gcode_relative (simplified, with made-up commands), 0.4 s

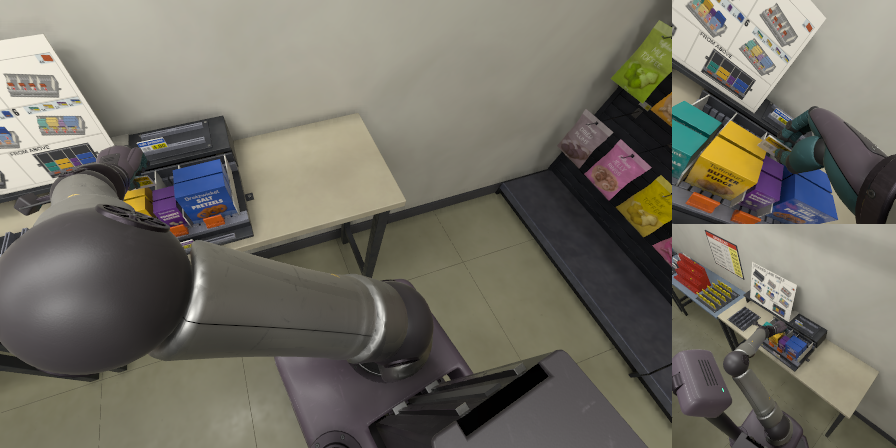R 584 305 161, 31 -5 -95, 94 -16 31, 0, tips 15 39 124, 24 53 125, 6 53 125, -10 43 56, -22 42 51. Base. Camera 2 124 694, 45 -24 -86, -47 -88 0

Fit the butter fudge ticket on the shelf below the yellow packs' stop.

G91 G1 X-69.2 Y47.5 Z-22.0 A-0.4 B-1.1 C-0.1 S0.0
